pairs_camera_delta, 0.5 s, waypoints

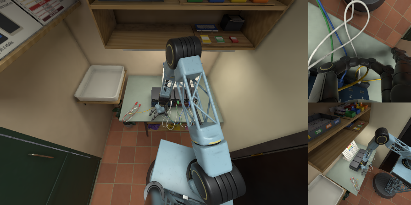R 60 118 1100, -8 58 81, -92 28 -29, 0, tips 0 -12 158, 30 97 175, 0 6 160, -30 97 175. Base. Camera 1000, 0 -55 -83

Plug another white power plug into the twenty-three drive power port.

position x=+0 y=+5 z=+7 rotation rx=-0.1 ry=-0.2 rz=+0.0 grip=+1 thumb thumb_x=+0 thumb_y=+4 thumb_z=-2 index index_x=+0 index_y=+1 index_z=+0 middle middle_x=+0 middle_y=-6 middle_z=-3 ring ring_x=+0 ring_y=+0 ring_z=+0 | base forward=+0 left=+0 turn_left=+0.0
